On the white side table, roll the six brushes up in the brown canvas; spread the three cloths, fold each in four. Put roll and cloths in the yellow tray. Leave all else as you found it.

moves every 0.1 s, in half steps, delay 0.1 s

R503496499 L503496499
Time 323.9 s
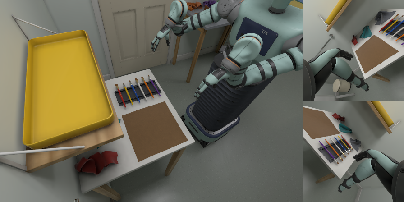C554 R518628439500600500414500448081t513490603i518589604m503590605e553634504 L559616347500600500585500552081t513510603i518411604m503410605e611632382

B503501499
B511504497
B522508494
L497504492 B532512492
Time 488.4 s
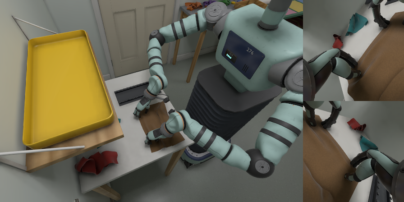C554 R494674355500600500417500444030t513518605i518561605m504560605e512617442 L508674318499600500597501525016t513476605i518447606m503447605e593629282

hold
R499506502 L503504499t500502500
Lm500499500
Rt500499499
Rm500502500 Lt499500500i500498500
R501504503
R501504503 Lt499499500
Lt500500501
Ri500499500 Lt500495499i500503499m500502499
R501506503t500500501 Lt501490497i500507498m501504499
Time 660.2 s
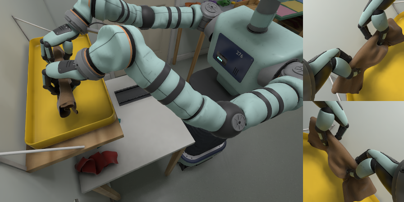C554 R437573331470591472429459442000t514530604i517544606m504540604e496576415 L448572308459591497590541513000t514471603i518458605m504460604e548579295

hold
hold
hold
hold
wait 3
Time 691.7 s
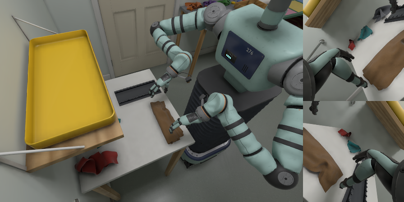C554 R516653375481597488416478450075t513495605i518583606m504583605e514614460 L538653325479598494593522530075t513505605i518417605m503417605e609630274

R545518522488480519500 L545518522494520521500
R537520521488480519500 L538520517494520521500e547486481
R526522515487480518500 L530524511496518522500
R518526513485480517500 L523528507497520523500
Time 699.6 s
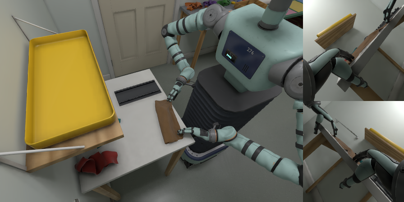C554 R537682386462576447456435438075t513495605i518583605m504583605e531627480 L549681328436576507576565492076t513505605i518417606m504417606e635630270

Ri499495502
Rm499496501
hold
L499498502
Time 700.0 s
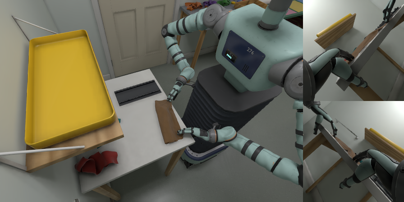C554 R537682386462576447456435438075t513495605i517583606m503583605e531627480 L549681328436576507576565492076t513505605i518417606m504417606e635630271

Ri500494501m500496501
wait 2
L502498501
L507498504
Ri500494501m500497500 L511498505
L514500507
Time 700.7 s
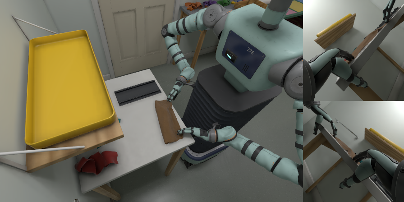C554 R537682386462576447456435438075t513495605i517583606m503583605e531627480 L549681329436576507576565492076t513505605i518417606m504417606e636630271

L518500509
L520498510
Ri501494501 L521498508
L521500508
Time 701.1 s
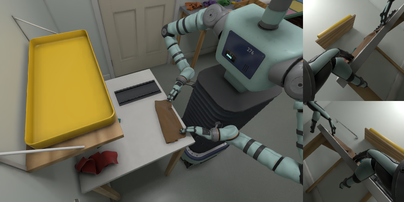C554 R537682386462576447456435438075t513495605i517583605m503583605e531627480 L553681330436576507576565492076t513505605i518416605m504416606e638631271

L520500510
L520500510m499501500
L518500509i500502500m499502500
L516500508
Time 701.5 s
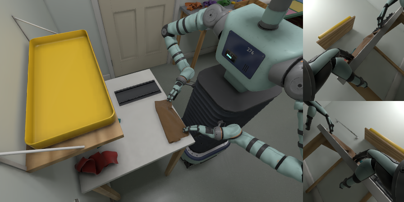C554 R537682386462576447456435438075t513495605i518583605m504583605e531627480 L557682332436576507576565492077t513505605i518416605m504416605e641631272

L513500506i500503500
Ri500494501 L509500504m500503500
L508500502499500497500
Lm501503500
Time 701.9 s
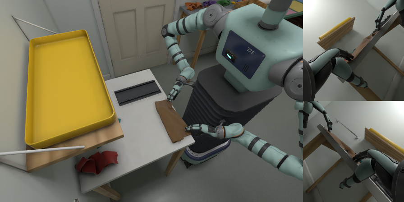C554 R537682386462576447456435438075t513495605i518583605m504583605e531627480 L560682334436576507576565492077t513505605i518416605m503415605e643632273

L502500501m501504500
Ri499493501 L500500500500500500500i501504501
hold
Rm499497501
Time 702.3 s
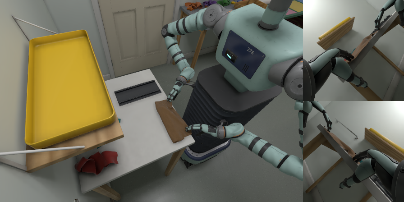C554 R537682386462576447456435438075t513495605i518583605m504583605e531627480 L560682334436577507576564492077t513505605i518416605m504416605e643632273

hold
R500498500500500500500 Li500504502m500504501
R499494502 Li500505502
R499492502504500497500i500495501 Lm500505501
R497490501
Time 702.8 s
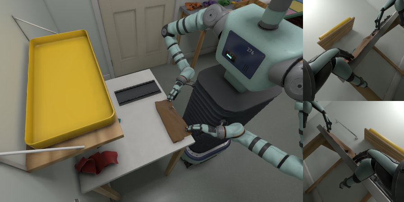C554 R537681386461576447456434439073t513495605i517580606m503582606e532627480 L560682334436576507576565492077t513505605i518416605m504416605e643632273

R496488500501500498500i501498500m501501499
R495490497501500498500i501502500m501502499 Li500505501
R491496496i500505499m501503499
R488500496i500505499m500502500
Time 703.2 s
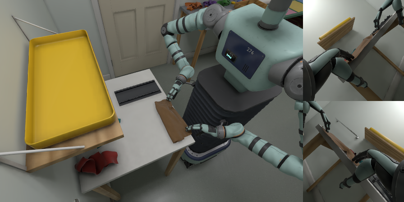C554 R536679386463577448455436437072t513495605i518578606m503581605e530625481 L560682334436576507576565492076t513505605i518416606m504417605e643632273

R491500496 Li499506500
R495502497
R496506498i500501500
R500508500 Lm500504500
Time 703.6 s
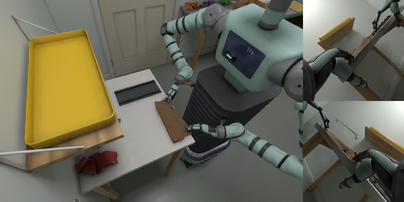C554 R534680385463577448455436437075t513495605i518582605m503583605e530625480 L560682334436576507576565492076t513505605i517417605m504417605e643632273

R502506501
R502504501
Li500504501
Ri500498501m500498500
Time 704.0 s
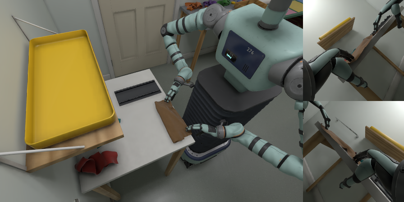C554 R533682385463577448455436438077t513495605i518585605m503584605e530626480 L560682334436576507576565492075t513505605i517417605m503417605e643632273

R504500500
R508500502i500497501 Li501504501
R511500505i500496501
R513500506m500497501
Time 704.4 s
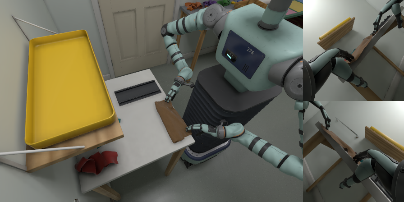C554 R534682385463577448455436438077t513495605i518585605m503585605e531626480 L560682334436576507576565492075t513505605i517417605m503417605e643632273

R513500506
R511500505i500495501e499500497 Lm499503501
R507502504m501496500
Ri500495501 Li500504502
